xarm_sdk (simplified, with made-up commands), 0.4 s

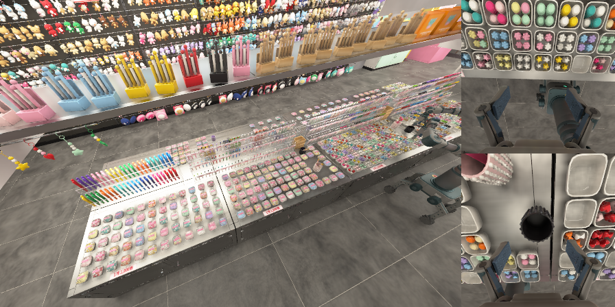R 661 -233 118, -1 1 -100, -1 -100 -1, 96. L 448 227 231, 0 0 -100, 0 -100 0, 96. Base. Camera -97 2532 1488, 66 -19 -73, -34 -94 -6
right.set_servo_cartesian([661.2, -232.7, 117.7, -179.7, 0.8, -0.4])
right.set_gripper_position(849)
left.set_servo_cartesian([448.1, 227.0, 230.9, 179.7, -0.2, 0.0])
left.set_gripper_position(850)
base.move(0.0, 0.0, 0.0)

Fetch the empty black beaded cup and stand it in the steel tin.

right.set_servo_cartesian([669.0, -232.9, 100.6, -179.7, 0.6, -0.4])
left.set_servo_cartesian([448.4, 226.7, 230.3, 179.7, -0.2, 0.0])
base.move(0.0, -0.2, 0.0)
